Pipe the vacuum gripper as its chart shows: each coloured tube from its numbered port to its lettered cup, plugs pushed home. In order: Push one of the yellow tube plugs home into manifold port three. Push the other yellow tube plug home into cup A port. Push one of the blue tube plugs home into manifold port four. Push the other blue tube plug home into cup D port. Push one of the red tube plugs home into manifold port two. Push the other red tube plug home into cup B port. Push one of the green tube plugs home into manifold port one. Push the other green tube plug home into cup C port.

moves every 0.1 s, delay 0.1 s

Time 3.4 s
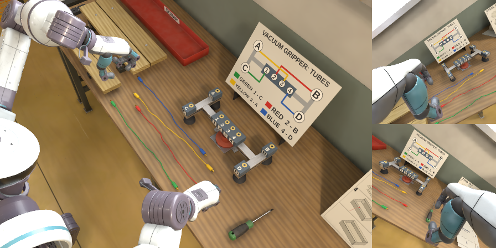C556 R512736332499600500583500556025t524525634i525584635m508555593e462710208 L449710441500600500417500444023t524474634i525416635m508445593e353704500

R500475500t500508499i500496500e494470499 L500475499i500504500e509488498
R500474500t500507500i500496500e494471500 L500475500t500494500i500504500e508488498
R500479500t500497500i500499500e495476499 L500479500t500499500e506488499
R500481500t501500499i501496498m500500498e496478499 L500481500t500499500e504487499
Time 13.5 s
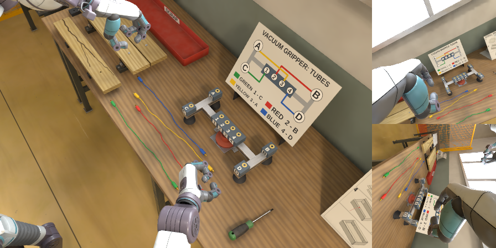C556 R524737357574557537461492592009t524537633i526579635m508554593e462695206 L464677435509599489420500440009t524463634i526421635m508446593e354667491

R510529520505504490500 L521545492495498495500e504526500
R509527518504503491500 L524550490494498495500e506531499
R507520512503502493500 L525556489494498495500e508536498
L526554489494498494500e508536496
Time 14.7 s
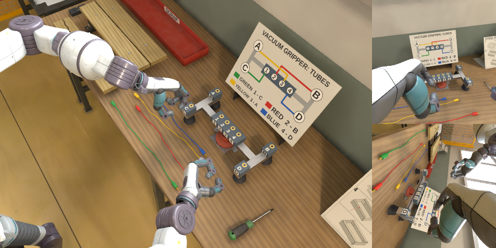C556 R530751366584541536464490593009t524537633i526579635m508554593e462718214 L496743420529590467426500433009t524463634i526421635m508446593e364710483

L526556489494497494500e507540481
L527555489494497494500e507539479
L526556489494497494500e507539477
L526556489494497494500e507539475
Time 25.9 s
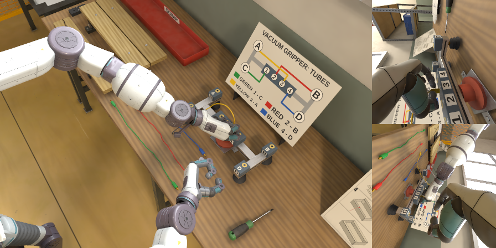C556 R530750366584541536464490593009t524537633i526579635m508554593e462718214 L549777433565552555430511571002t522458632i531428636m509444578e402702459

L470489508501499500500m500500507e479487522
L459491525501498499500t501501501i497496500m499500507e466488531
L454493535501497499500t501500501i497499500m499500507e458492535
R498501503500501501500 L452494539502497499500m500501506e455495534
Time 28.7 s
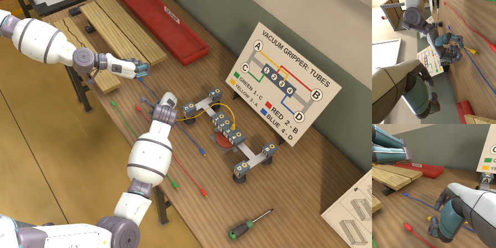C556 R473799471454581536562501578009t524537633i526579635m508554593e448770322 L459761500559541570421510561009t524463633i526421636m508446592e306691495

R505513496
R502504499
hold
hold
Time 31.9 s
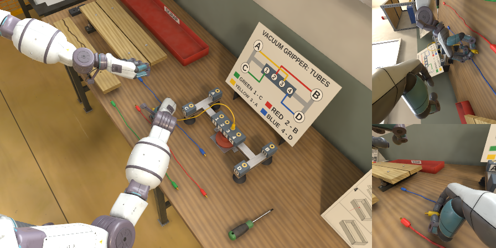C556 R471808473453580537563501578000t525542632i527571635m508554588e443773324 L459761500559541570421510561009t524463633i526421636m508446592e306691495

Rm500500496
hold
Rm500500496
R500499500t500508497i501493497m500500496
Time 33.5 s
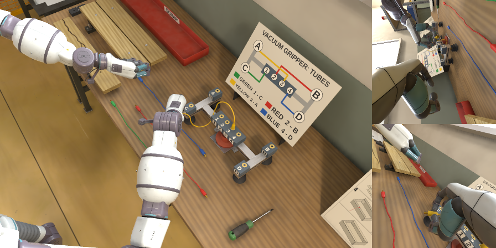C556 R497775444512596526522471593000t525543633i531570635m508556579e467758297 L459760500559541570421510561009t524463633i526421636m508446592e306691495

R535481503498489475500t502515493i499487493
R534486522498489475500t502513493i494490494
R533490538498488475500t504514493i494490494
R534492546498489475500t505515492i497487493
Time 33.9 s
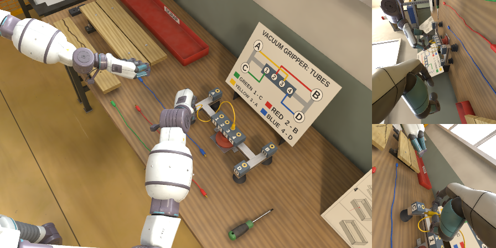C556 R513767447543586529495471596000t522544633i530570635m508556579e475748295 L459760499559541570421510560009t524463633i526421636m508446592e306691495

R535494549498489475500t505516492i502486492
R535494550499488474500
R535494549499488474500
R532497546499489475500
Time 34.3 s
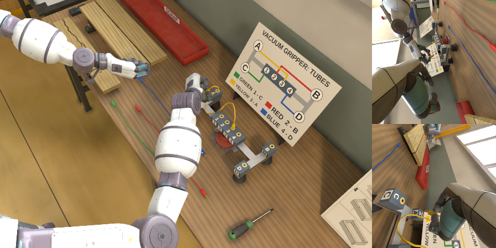C556 R529763469566566535469481593000t524544633i527570636m508556579e479738312 L459760500559541570421510560009t524463633i526421636m508446592e306691495

R523507534500492482500
R513518519500495489500
R505521507
R501517501501499498500
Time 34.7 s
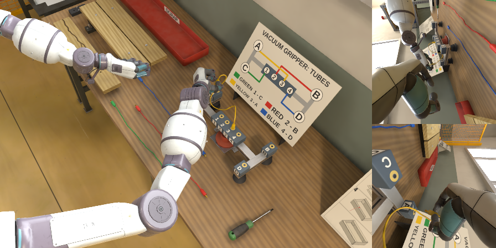C556 R539766481576550542457491590000t525544633i527570636m508556579e479731326 L459761500559541570421510560009t524463633i526421636m508446592e306691495

R499510499t503514493i503487492
Rt503510495i502490494m500501499
Rt502507497i501493496
hold
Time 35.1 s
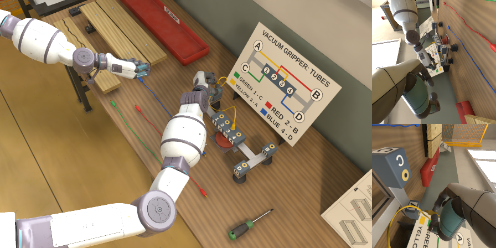C556 R539769481576549542456490589000t525544633i528570636m508556578e477733327 L459760500559541570421510561009t524463633i526421636m508446592e306691495

hold
Rm500499501
hold
hold
R501501500500500495500
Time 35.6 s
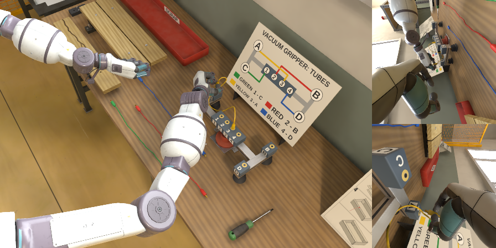C556 R539769481576549542456490590000t525544633i527570636m508556578e477733327 L459760500559541570421510561009t524463633i526421636m508446592e306691495

R501502501500500491500
R500504501500500490500i501492496
R501503501500500489500i501493496
R502503500500500489500
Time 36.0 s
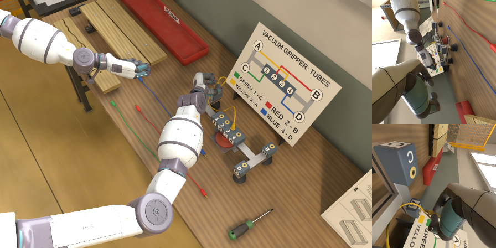C556 R539770482581539543455496589000t525544633i527570636m508556579e475737327 L459761500559541570421510561009t524463633i526421636m508446592e306691495

R501503500500500490500i502492496
R500501501501500494500t501507497i501493496
hold
R500500500500500499500
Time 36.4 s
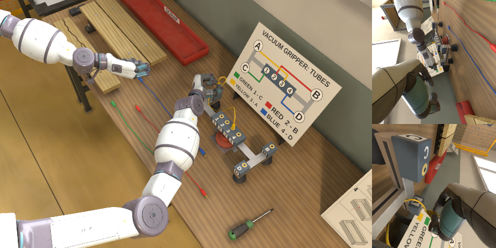C556 R540770482585530543455500589000t525544633i527570636m508556579e471743328 L459761500559541570421510561009t524463633i526421636m508446592e306691495

hold
R500502499
R500504500499501500500
R500506500
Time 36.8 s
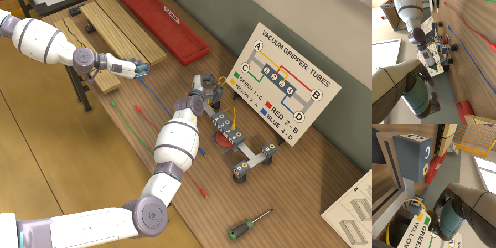C556 R540771482585530543455501589000t525544633i527571636m508556579e471743328 L459761500559541570421510561009t524463633i526421636m508446592e306691495

R500507500499500500500
R501506500
R501505500
R500506500
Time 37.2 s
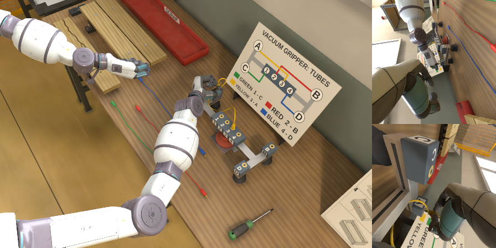C556 R540773482586530542455502589000t525544633i527571636m508556579e470744329 L459761500559541570421510561009t524463633i526421636m508446592e306691495

hold
Rt501508497i502491496
Rt501510496i502490495
Rt501511495i502488494
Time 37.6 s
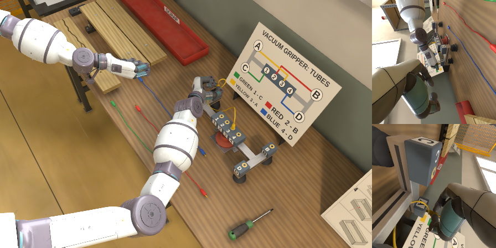C556 R540774482586530542455502589000t524544633i527571636m508556579e470744329 L459761500559541570421510561009t524463633i526421636m508446592e306691495

Rt501513494i502487493
R500502499t502515492i503484491
R501505499t502516492
R501508499
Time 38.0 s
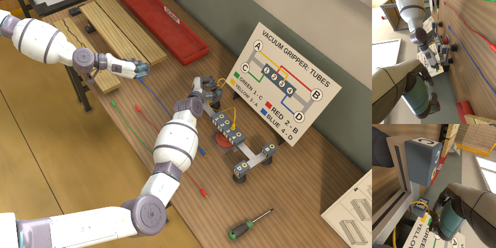C556 R539774482586530542455502589000t524545633i531571637m508556579e470744329 L459761500559541570421510561009t524463633i526421636m508446592e306691495

R502512497i497483489
R503513496
R504511496
R504510496
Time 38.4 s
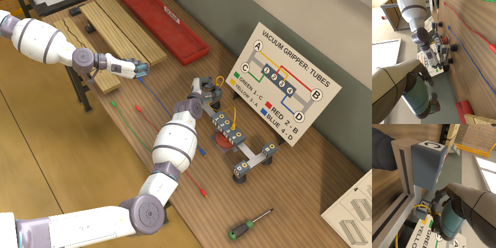C556 R539777482585530543455501589000t519546633i534571637m508556579e469745330 L459761500559541570421510561009t524463633i526421636m508446592e306691495

R504509497
hold
hold
R503504498t507513493i496484490m500500501
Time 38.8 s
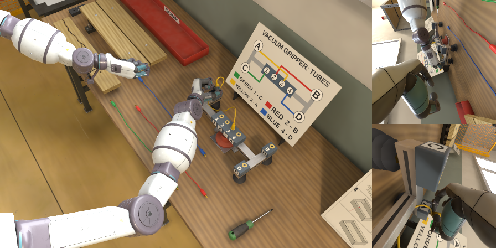C556 R539777482585530543455501589000t519546633i534571637m508556579e468746330 L459761499559541570421510561009t524463633i526421636m508446592e306691495

R502502498t506505497i495493495m500499506
R502501499t504496500i493503498m500499511
R502499499t503493501i495506499m500501510
R502494500t503493501i497507499m500501508
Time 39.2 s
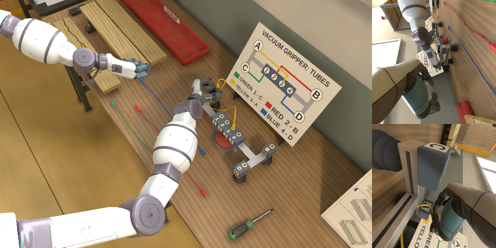C556 R539778482586530542456502590000t522544633i528572635m508554587e469746329 L459761500559541570421510561009t524463633i526421636m508446592e306691496

R501491500t502494501m500500505
R502490500t501498500i500502500m500500502
R502492500m500499501
hold
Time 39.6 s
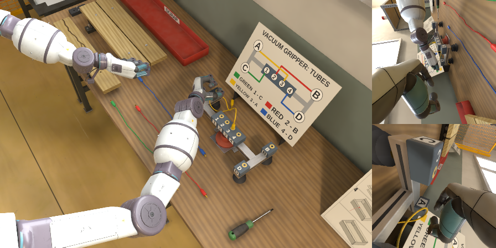C556 R540774482586530542456502590009t524538634i526578635m508555592e470744329 L459760500559540570421510561009t524463633i526421636m508446592e306691495

Rt500501500
hold
R500500500
hold
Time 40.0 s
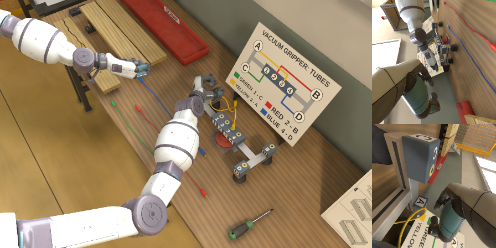C556 R540773482586530542455502589008t524538634i526578635m508554593e470743329 L459760500559541570421510561009t524463633i526421636m508446592e306691495

hold
hold
hold
hold
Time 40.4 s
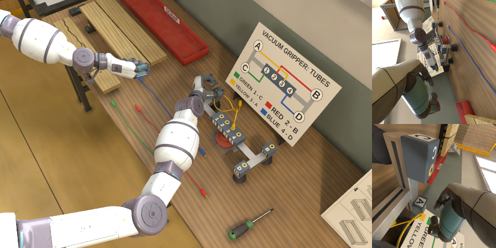C556 R540773482586530542455502589007t524539634i526578635m508554593e471743329 L459760500559541570421510561009t524463633i526421636m508446592e306691495

hold
hold
hold
hold
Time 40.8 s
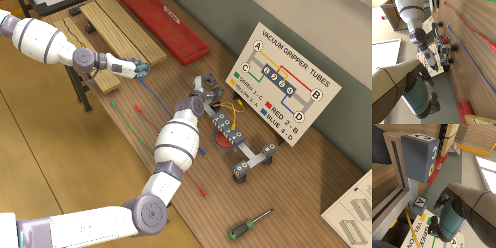C556 R540773482586530542455502589007t524539634i526578635m508554593e471743329 L459760500559541570421510561009t524463633i526421636m508446592e306691495

hold
R499497500500502504500i500499500
R498492499501504509500
R497485499502507514500
R498484498503509518500
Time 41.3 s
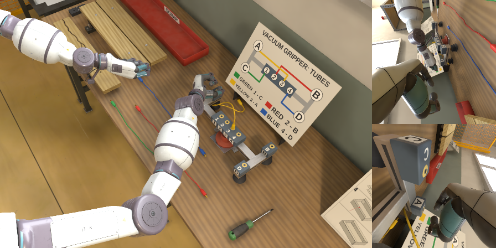C556 R540771482585535540458499591007t524539634i526578635m508554593e471743329 L459760500559541570421510561009t524463633i526421636m508446592e306691495

R498484497503509519500
R499487496503510519500
R500490495503510519500
R502494494503509520500
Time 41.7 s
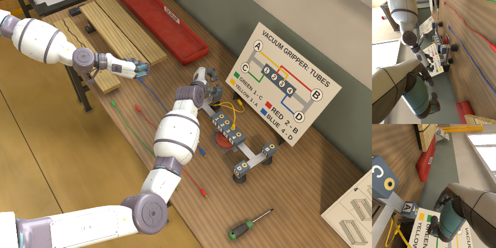C556 R539766480577556531472485595007t524539634i526577635m508554593e471742330 L459760500559541570421510561009t524463633i526421636m508446592e306691495

R504498493503509519500
R505500492503510519500
R505503491502510519500
R506503491502509519500
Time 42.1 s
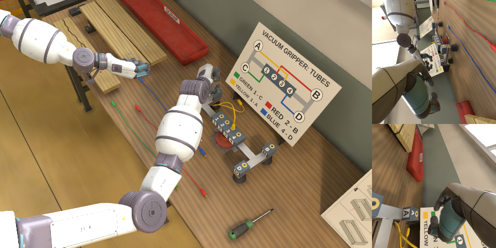C556 R539765477562575525492475596007t524539634i526577635m508554593e470742332 L459761500559541570421510561009t524463633i526421636m508446592e306691495

R507504493503509519500
R507506494503509518500
R508507496503509517500
R509508497502509516500
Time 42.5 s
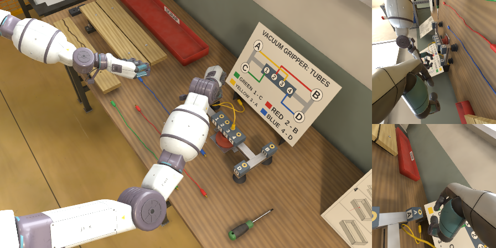C556 R541768473541589521512472595007t524539634i526577635m508554593e469741335 L459760500559541570421510561009t524463633i526421636m508446592e306691495

R510509499502508516500
R510510500502508516500
R510511501502508516500
R509512502502507515500
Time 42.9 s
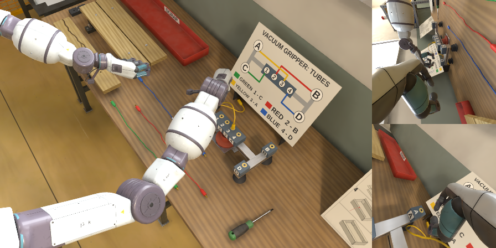C556 R544772472521596521531474591007t524539634i526577635m508554593e469738340 L459760500559541570421510560009t524463633i526421636m508446592e306691495

R508513502502506513500
R508517501502506510500
R505519502501503505500
R503522501500501501500
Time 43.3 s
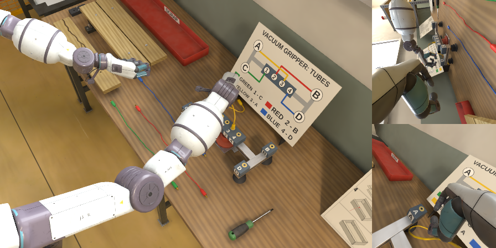C556 R547778473503597523544478587007t524539634i526577635m508554593e468733347 L459761500559541570421510560009t524463633i526421636m508446592e306691495

R501524501
R501525500
R502525500
R502524501
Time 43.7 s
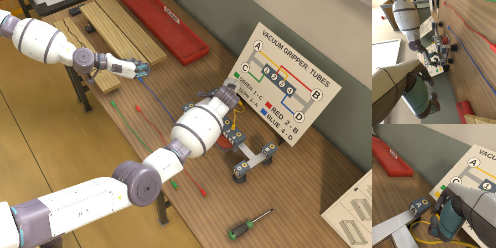C556 R548788474502597523545479587007t524539634i526577635m508554593e466732350 L459761500559541570421510560009t524463633i526421636m508446592e306691495

R501520502
R501514501
R500507501
R500502500500500500500
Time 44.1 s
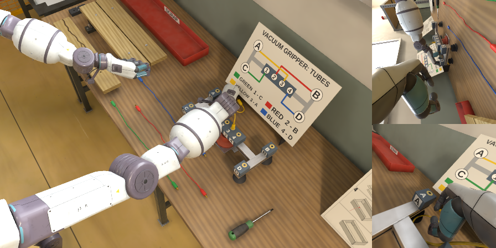C556 R549797474502597523545479587007t524539634i526577635m508554593e464730355 L459761500559541570421510560009t524463633i526421636m508446592e306691495

hold
hold
hold
R500505500
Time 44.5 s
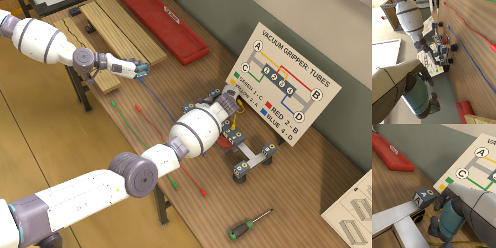C556 R549797474502597523545479587007t524539634i526577635m508554593e463729356 L459761500559541570421510561009t524463633i526421636m508446592e306691495

R500508500
R500509501
R500508501
R500508502e497478517
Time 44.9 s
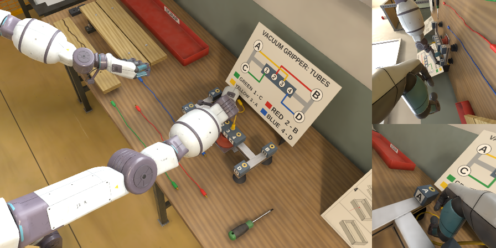C556 R549800474502597523545479587007t524539634i526577635m508554593e463728358 L459761500559541570421510561009t524463633i526421636m508446592e306691495

R500508501e496471522
R501503500e497479515
Re498493506
hold
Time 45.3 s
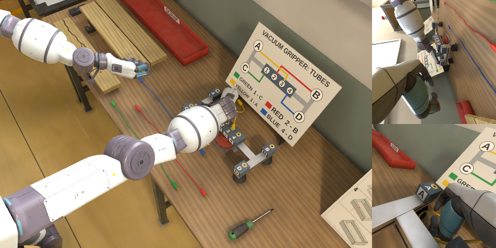C556 R549803474502597523545479587007t524539634i526577635m508554593e461719364 L459761500559541570421510560009t524463633i526421636m508446592e306691495

Rt500502500i500498500
Rt500505500i501495500
hold
Rt500504500i501495500
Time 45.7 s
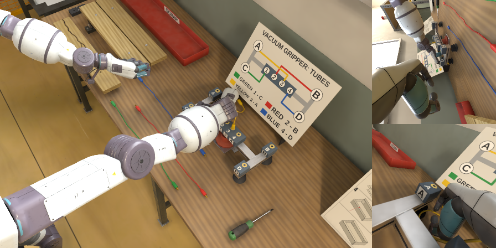C556 R549803474502597523545479587003t524541634i527574636m508554593e461718365 L459761500559541570421510561009t524463633i526421636m508446592e306691495

Rt500503500i500495500
Rt500503500i500495500
Rt500504500i500495500
Rt500504500i501495500
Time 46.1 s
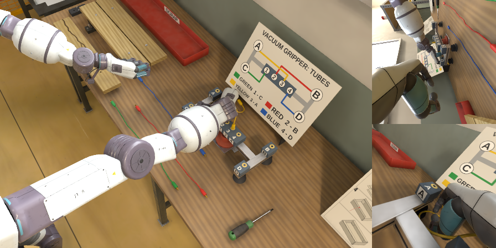C556 R549803474502597523545479587000t524545634i527569636m508554593e461718365 L459761500559541570421510561009t524463633i526421636m508446592e306691495

Rt500504499i501495499
Rt500505500i501495499
Rt500505499
hold
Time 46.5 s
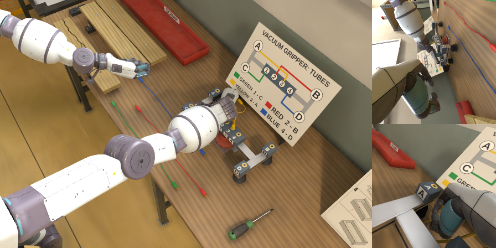C556 R549803474502597523545479587000t524549634i528565636m508554593e461719365 L459761500559541570421510561009t524463633i526421636m508446592e306691495

Rt500506499
Rt500506499
Rt500503499i500499499
Rt501504497i501495497m500500499
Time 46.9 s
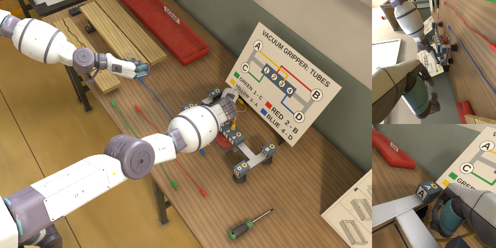C556 R549803474502597523545479587000t524550635i528566637m508554593e461719365 L459761500559541570421510561009t524463633i526421636m508446592e306691495

Rt501507495i501492495m500500496
Rt502509494i502490494
Rm500500496
Rm500500496
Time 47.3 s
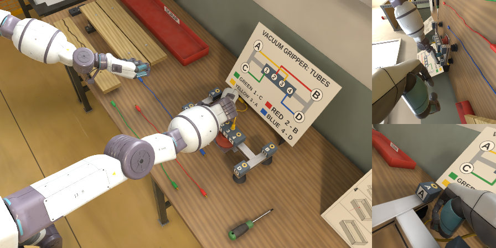C556 R549803474502597523545479587000t524551634i528565636m509554589e461719365 L459761500559541570421510561009t524463633i526421636m508446592e306691495

Rm500500496
Rm500500496
Rm500500496
Rm500500496
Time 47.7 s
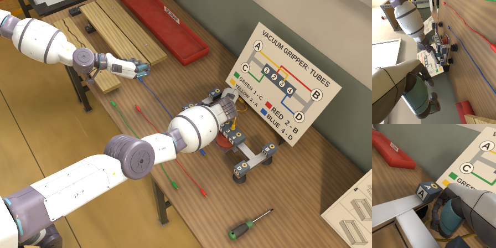C556 R549803474502597523545479587000t524551634i529565636m509554584e461719365 L459761500559541570421510561009t524463633i526421636m508446592e306691495

Rm500500496
Rm500501497
Rm500501498
Rm500501498
hold
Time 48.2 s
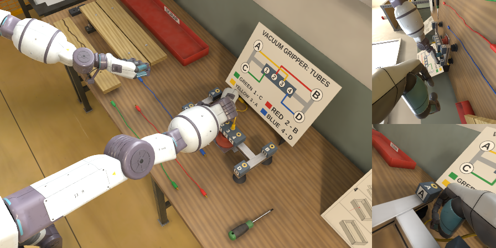C556 R549803474502597523545479587000t524551634i529565636m509555579e461719365 L459761500559541570421510561009t524463633i526421636m508446592e306691495

hold
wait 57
Re500494504
Re499490508
Re499491507
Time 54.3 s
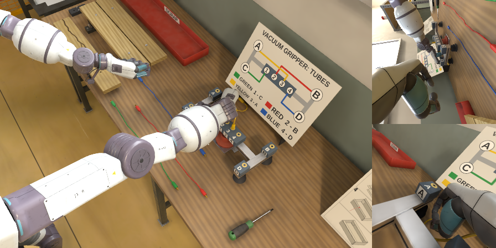C556 R549803474502597523545479587000t524551634i529565636m509556578e461718365 L459761500559541570421510561009t524463633i526421636m508446592e306691495

Re499493505
Re500495504
Re500496503
Re500498502
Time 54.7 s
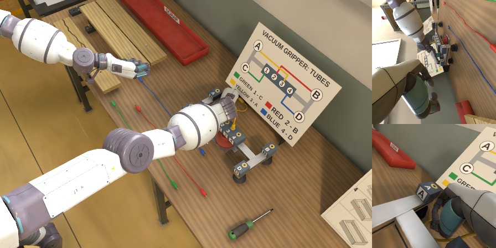C556 R549803474502597523545479587000t524551634i529565636m509556578e461714368 L459761500559541570421510561009t524463633i526421636m508446592e306691496

Re501500501
R501500501e501500500
Re501500501
hold
